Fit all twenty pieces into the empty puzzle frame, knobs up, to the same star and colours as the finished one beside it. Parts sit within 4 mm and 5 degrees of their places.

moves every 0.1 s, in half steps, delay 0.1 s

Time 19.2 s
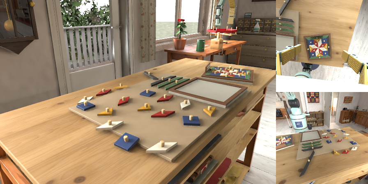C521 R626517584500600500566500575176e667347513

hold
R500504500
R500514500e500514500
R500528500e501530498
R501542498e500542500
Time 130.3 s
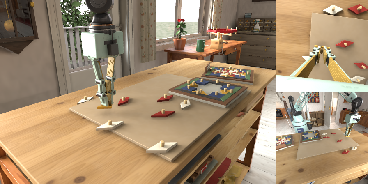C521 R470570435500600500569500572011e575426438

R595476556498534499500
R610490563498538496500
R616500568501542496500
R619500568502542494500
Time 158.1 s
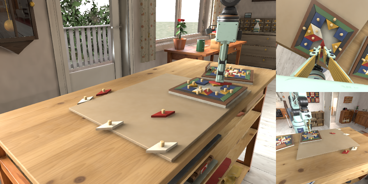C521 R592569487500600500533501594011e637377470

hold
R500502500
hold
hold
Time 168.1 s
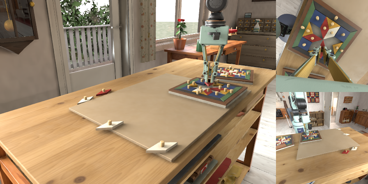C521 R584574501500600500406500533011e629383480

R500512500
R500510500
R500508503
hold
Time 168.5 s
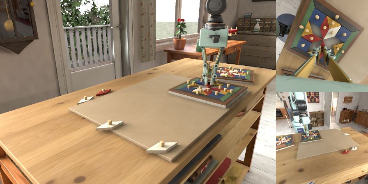C521 R585577501500600500406500533011e628384481

R502502504
hold
hold
hold
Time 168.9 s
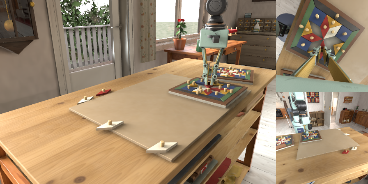C521 R585577502500600500406500533011e628384481

R500502500500500500510
hold
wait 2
R500500500
hold
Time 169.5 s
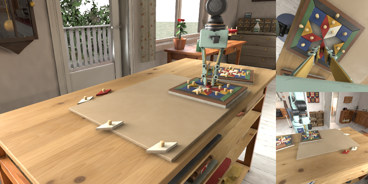C521 R585577502500600500406500533021e628384481

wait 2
R500488500
R498472499500500500535
R496456492
R488450479500504500500
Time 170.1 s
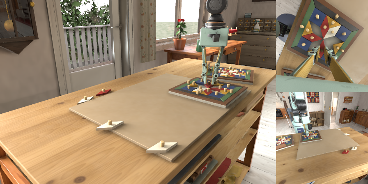C521 R585573502500600500406500533022e632381479

R471460447500510500500
R453476417500516500500
R440492395498520499500
R435498387498522499500
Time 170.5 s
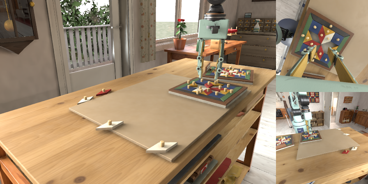C521 R577566489500600501409500541056e632379467

R435502385497522500500
R435502385496522502500
R435502385496522502500
R436500383496522502500
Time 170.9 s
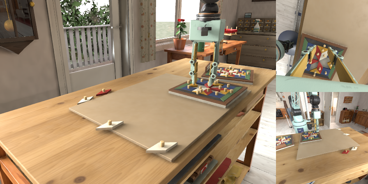C521 R564566465501600502417500556056e624381452

R436502383496522502500
R435502385495522504500
R433502384493522503500
R435500385493522503500
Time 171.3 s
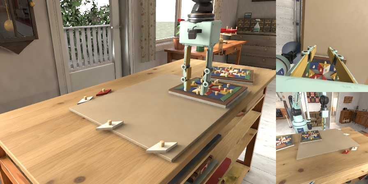C521 R550566440501600502428499569056e617386438

R433502384495522504500
R435502385496522502500
R435502385496522502500
R433502384496522502500
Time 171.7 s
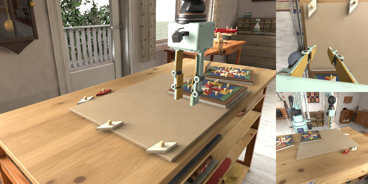C521 R536565416501600502440499580056e610392425

R434502382495522504500
R435504385495522504500
R440504395495520504500
R446508407496518502500
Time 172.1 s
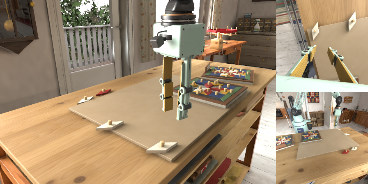C521 R523566392501600502454499589056e603400412

R457518425496514502500
R470528446495510504500
R483528473
R493522490498502503500
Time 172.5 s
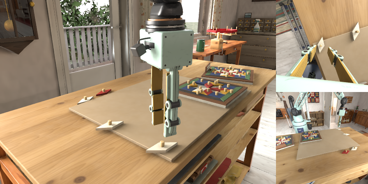C521 R515569378501600501462499593056e597407405

hold
R500506500
hold
R499502502
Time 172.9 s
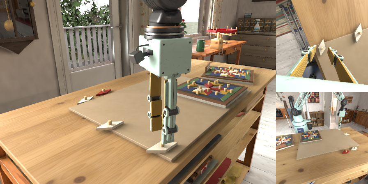C521 R514572377500600501463499593056e597408405

hold
hold
R500510500500500500472
R498520499
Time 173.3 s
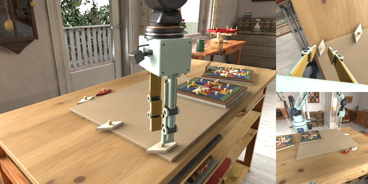C521 R514572377500600500463500593056e597408405

R498530499
R500532500
R500528500
R500520500
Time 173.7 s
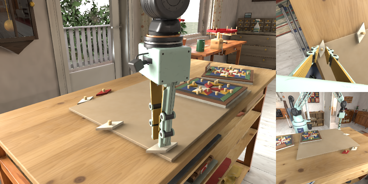C521 R514578377500600501463500593028e594411404

hold
R500502500
hold
R500500500500500500472
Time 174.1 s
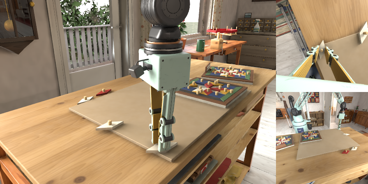C521 R514580377500600500463500593028e593412404

hold
hold
hold
hold
hold
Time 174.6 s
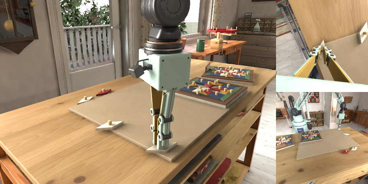C521 R514580377500600500463500593011e593412404

hold
hold
R500488500
R500472500
R502454504
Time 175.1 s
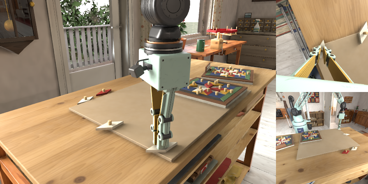C521 R514578377500600500463500593011e594410404

R506446509
R523448533
R541458563
R557476590498498499500
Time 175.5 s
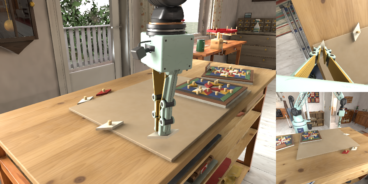C521 R517568382499600501463499593011e602402409

R566490604
R571500610
R573500611502498497500
R573500611
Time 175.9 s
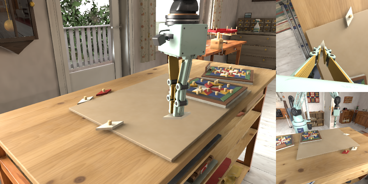C521 R531566404498600498462501592011e610392423

R573500611505498496500
R573500611505498496500
R573500611
R573502611503498495500
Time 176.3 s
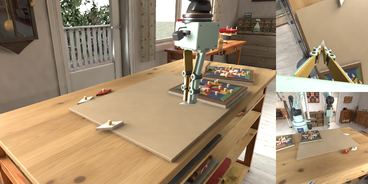C521 R547566428498600499460501592011e618385436

R571500610
R570500612
R572500613504498498500
R572502613
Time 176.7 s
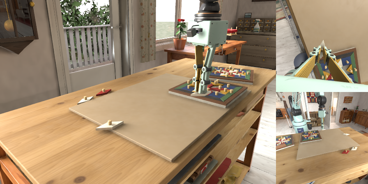C521 R562566451499600498459501591011e626380450

R573500611505498496500
R573500611505498496500
R571502610505498496500
R566502604
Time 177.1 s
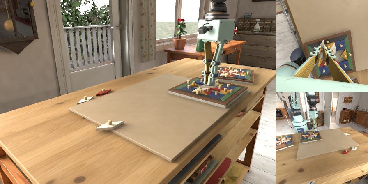C521 R578566474499600498457502590011e634377464

R559502593
R550508575505498496500
R537514558
R522518535
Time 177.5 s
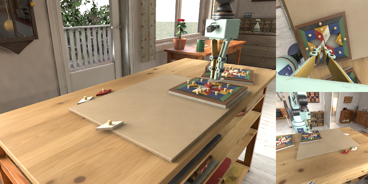C521 R590567492498600498457501590011e639376474

R510516517
R502512504
hold
hold
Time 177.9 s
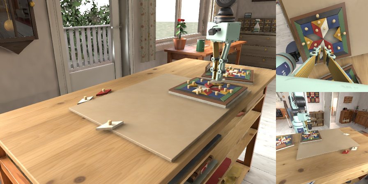C521 R592570496500600500456500590011e637378475

hold
hold
R498508499
R497516498
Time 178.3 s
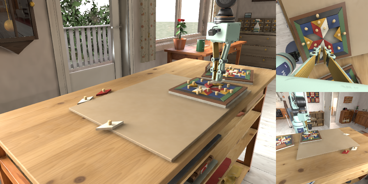C521 R592570496500600500456500590011e636378475

R498522499
R500520500
R500518500
R500514500
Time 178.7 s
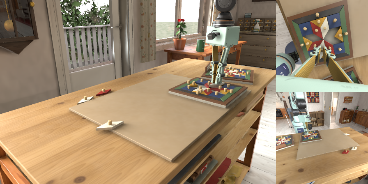C521 R591574495500600500456500590011e632381477

R499512502
R499510502
R500506500
R503504500
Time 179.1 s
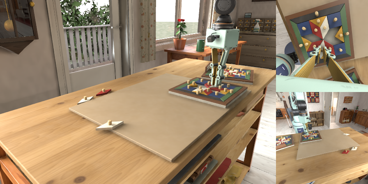C521 R591576496500600500456500590011e630382478

hold
R502502501
hold
hold
R500502500500500500510
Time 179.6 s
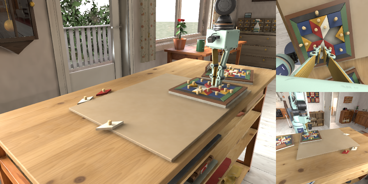C521 R592577496500600500456500590011e630382478

hold
hold
hold
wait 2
R500486500
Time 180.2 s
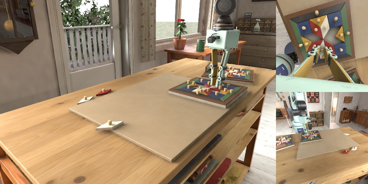C521 R592577496500600500456500590021e630382478

R498472499500500500535
R492454494
R476450485
R451460462
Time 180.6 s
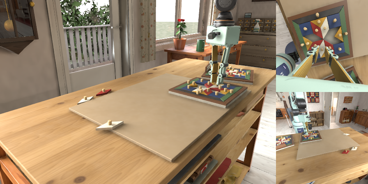C521 R590570495499600500456500590041e637378474

R421478441501498498500
R400494426
R394500422
R390502419
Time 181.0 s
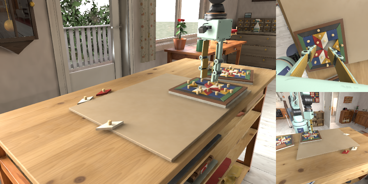C521 R573566482501600502456499590056e628380463

R390502419496498502500
R390500419
R390502419
R392502418497498505500
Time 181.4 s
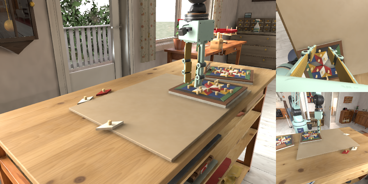C521 R550565466502600502455500589056e616387454

R390502419
R392502418
R390502419497498505500
R392502420
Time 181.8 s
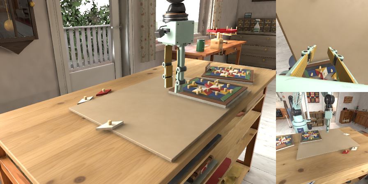C521 R528566449502600502454500589056e604395444

R392502420
R390502419
R390502419497498505500
R390502419
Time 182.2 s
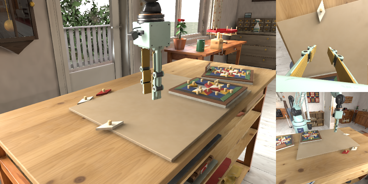C521 R505565432502600501454500589056e592407435

R392504420
R399506425
R408510432
R427518448498498506500
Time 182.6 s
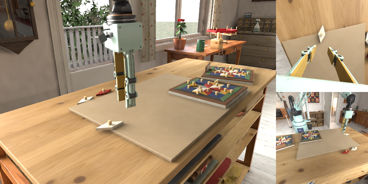C521 R483566416502600501453500588056e580421426

R446528462
R471528479
R487524493
R497514500
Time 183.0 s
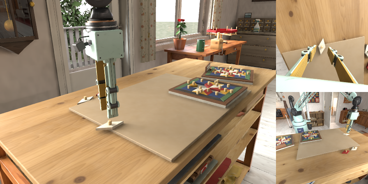C521 R474571409501600501452500588056e575429423

hold
hold
hold
hold
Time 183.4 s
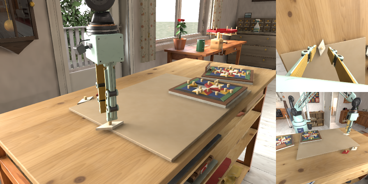C521 R473572409500600500452500588056e575429423

R500510500500500500472
R498520499
R498532499
R500532500
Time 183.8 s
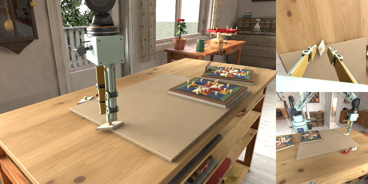C521 R473575409500600500452500588040e574431423

R500528500
R500520500
hold
R500502500
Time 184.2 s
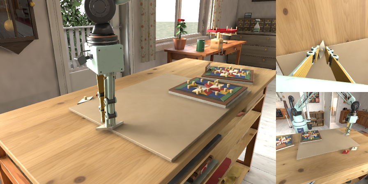C521 R473580409500600500452500588028e572433423

R500500500500500500472
hold
hold
hold
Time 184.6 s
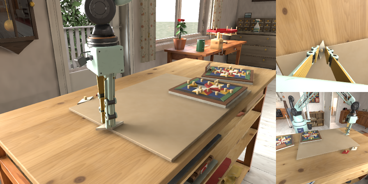C521 R473580409500600500452500588022e572433423

hold
hold
hold
hold
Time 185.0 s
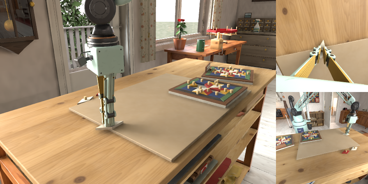C521 R473580409500600500452500588011e572433423

R500486500
R500470500
R504450501500502500500
R513444507500506500500
R542448527498516499500
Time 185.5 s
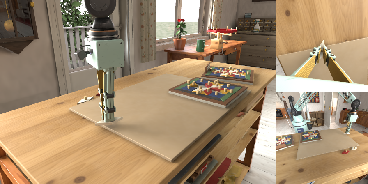C521 R474573409499600500453500588011e576427423

R572462547498528499500
R598478563500540497500
R610490569501546496500
R614500574501546496500
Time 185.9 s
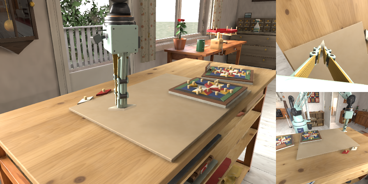C521 R490566419498600499475500597011e589410431

R617500574501546496500
R617498574502548494500
R617500574502548494500
R614500574500548493500
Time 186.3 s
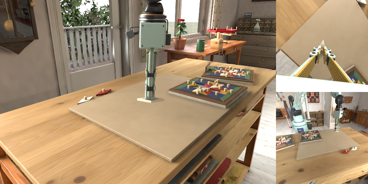C521 R515566435497600499510501600011e602397439

R615500573500548493500
R616500575502546494500
R617500574502546494500
R617498574502548494500
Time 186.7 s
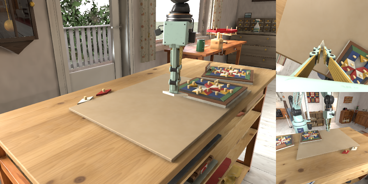C521 R539566450498600499543502590011e615387448

R616500575502548494500
R614502574502548494500
R613502573502546494500
R606500568503544495500
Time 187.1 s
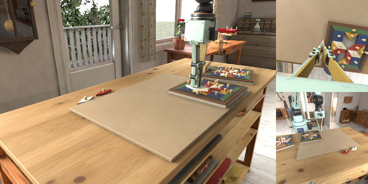C521 R564566466498600499572502569011e628380458

R596502561503540495500
R577508547503532495500
R556514538502522494500
R533518523502514494500
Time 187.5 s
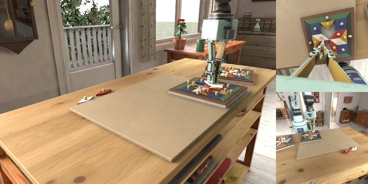C521 R583567478498600499588502548011e635376464

R515518510
R502512501
R499506502
hold
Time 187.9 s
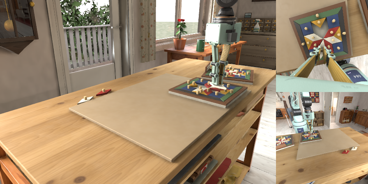C521 R586570480501600500590500544011e633378465

hold
hold
R500508500502502501500
R500516500
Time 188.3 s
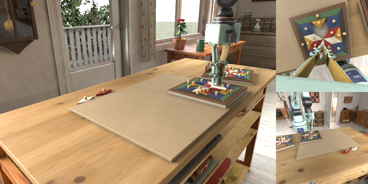C521 R586570480500600500590500544011e632378466

R499520502
R499518502
R500516500
R500514500
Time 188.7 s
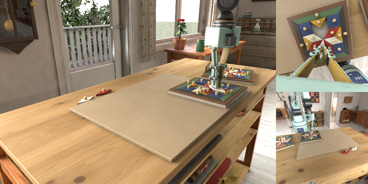C521 R586574480500600500590500543011e629380467

R500512500
R500510500
R501508498
hold
